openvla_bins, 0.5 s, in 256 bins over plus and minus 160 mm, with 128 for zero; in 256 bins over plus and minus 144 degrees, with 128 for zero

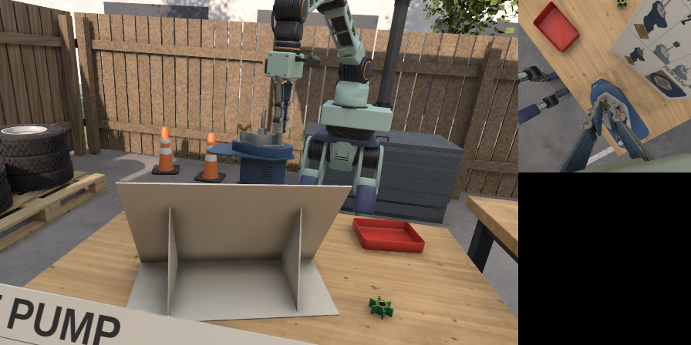R 55 -124 868, -7 94 33, -46 26 -85, 12. Base. Camera 479, 7 -94 -33

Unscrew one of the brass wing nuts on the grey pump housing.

128 127 128 132 75 109 0 128 128 128
